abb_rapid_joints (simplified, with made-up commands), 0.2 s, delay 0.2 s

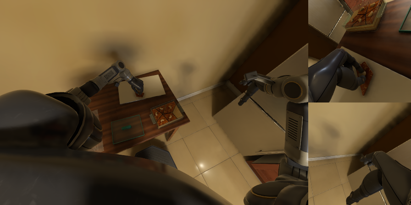R joints 55 58 -54 116 40 -99 32, 491 -259 416, 8 -1 -100, 99 -6 8, 96, tips 15 -12 123, 21 106 124, 4 106 125, -13 107 122, -28 104 102. L joints 58 57 -83 59 96 -78 -93, 486 291 153, 0 0 -100, -5 100 0, 1, tips 15 -34 124, 17 -57 125, 7 -44 66, -10 -40 59, -21 -40 53. Torso joints 684. Base. Head 20 60. Camera 97 23 799, 47 17 -87, 34 -94 0
T_ROB_R: MoveAbsJ [55.5,57.9,-54.5,115.8,40.4,-98.9,31.9], v10, fine, tool0;
T_ROB_R: g_MoveTo 96.0;
T_ROB_R: Set_thumb [15.0,-12.0,123.1];
T_ROB_R: Set_index [21.1,105.7,124.2];
T_ROB_R: Set_middle [4.0,106.3,125.3];
T_ROB_R: Set_ring [-12.5,106.7,121.6];
T_ROB_R: Set_little [-28.1,104.4,102.2];
T_ROB_L: MoveAbsJ [57.9,57.2,-83.5,58.7,96.3,-77.5,-93.1], v10, fine, tool0;
T_ROB_L: g_MoveTo 1.4;
T_ROB_L: Set_thumb [14.6,-33.8,123.8];
T_ROB_L: Set_index [16.5,-56.7,125.1];
T_ROB_L: Set_middle [6.8,-43.9,66.4];
T_ROB_L: Set_ring [-9.8,-39.8,59.2];
T_ROB_L: Set_little [-21.2,-39.7,53.4];
Set_torso [684.0];
Set_base [0.0,0.0,0.0];
Set_head [20.1,59.9];

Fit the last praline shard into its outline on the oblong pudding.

T_ROB_L: MoveAbsJ [58.9,58.8,-82.4,62.1,96.4,-79.4,-90.1], v100, fine, tool0;
T_ROB_L: g_MoveTo 0.0;
T_ROB_L: Set_thumb [16.1,-44.3,120.7];
T_ROB_L: Set_index [18.0,-46.5,121.4];
T_ROB_L: Set_middle [6.8,-43.9,62.9];
T_ROB_L: Set_ring [-9.8,-41.0,57.1];
T_ROB_L: Set_little [-21.3,-40.8,51.1];
Set_base [0.1,0.1,0.0];
